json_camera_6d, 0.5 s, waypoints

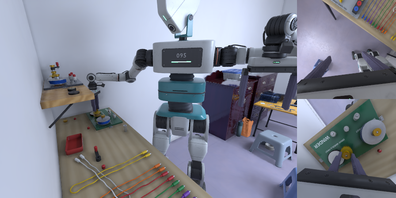R -428 80 1169, 3 95 32, -16 32 -93, 38. L 417 19 524, 3 95 32, -96 -6 27, 128. Base. Camera 515, -3 -95 -32
{"right": {"position": [-0.428, 0.080, 1.169], "rotation": [0.987, 0.025, -0.161, -0.160, 0.318, -0.934], "gripper": 0.038}, "left": {"position": [0.417, 0.019, 0.524], "rotation": [-0.276, 0.313, -0.909, -0.961, -0.061, 0.271], "gripper": 0.128}, "base": [0.000, 0.000, 0.000]}

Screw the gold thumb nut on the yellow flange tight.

{"right": {"position": [-0.428, 0.080, 1.170], "rotation": [0.652, -0.259, 0.713, 0.757, 0.182, -0.627], "gripper": 0.038}, "left": {"position": [0.417, 0.019, 0.524], "rotation": [-0.276, 0.313, -0.909, -0.961, -0.061, 0.271], "gripper": 0.128}, "base": [0.000, 0.000, 0.000]}
